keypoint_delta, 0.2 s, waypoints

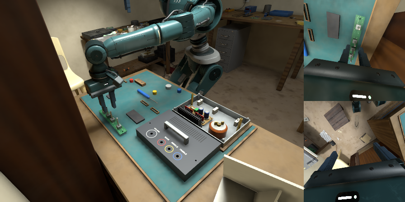R -167 170 1270, 0 100 0, 24 0 -97, 110. L -183 387 517, -1 100 0, -79 -1 -61, 27. Base. Camera 477, -4 58 81, 100 6 0

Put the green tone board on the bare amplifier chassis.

R500500500 L502515497 B500500500
